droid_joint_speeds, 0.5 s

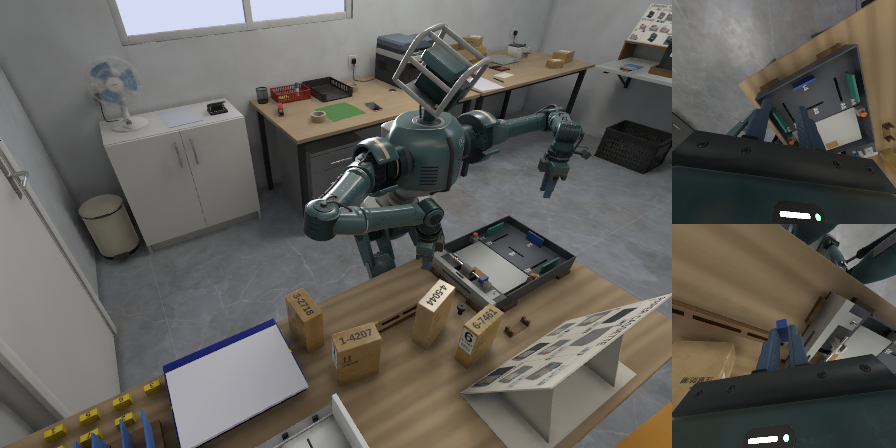R joints 96 60 -104 141 -92 75 40, 285 -170 880, -2 14 -99, -64 76 12, 13. L joints 106 83 -86 134 105 -102 -78, 297 314 991, 0 1 -100, 76 -65 0, 35. Torso joints 338. Base. Camera 879 -807 1673, -70 38 -61, 49 87 -2

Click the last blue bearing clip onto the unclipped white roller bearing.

[-0.02, -0.48, 0.11, -0.07, -0.02, -0.21, -0.76, 1.00, 0.00, 0.00, 0.00, 0.00, 0.00, 0.00, 0.00, 0.68, 0.002, 0.000, 0.000, 0.000]
